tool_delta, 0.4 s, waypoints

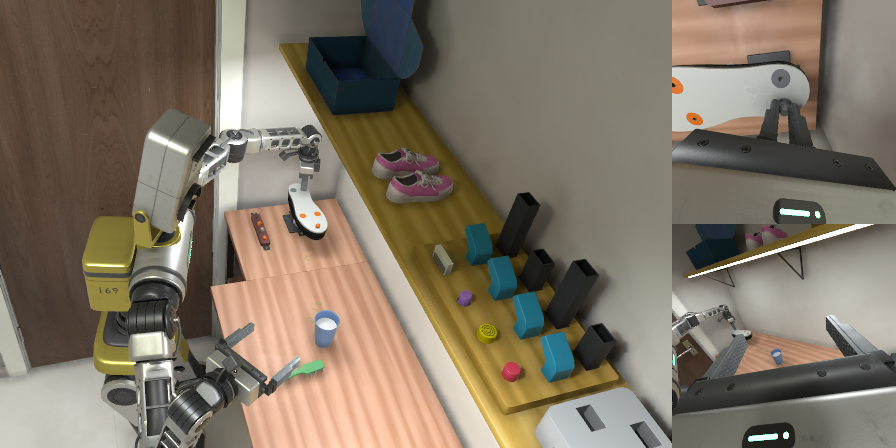R 12 1014 760, 62 7 78, 79 -2 -62, 110. L 79 1394 1747, 0 100 0, 0 0 100, 14. Base. Camera 2315, 9 66 74, 99 -14 0

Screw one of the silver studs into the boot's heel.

R500500500 L500500501500500500486 B500500500
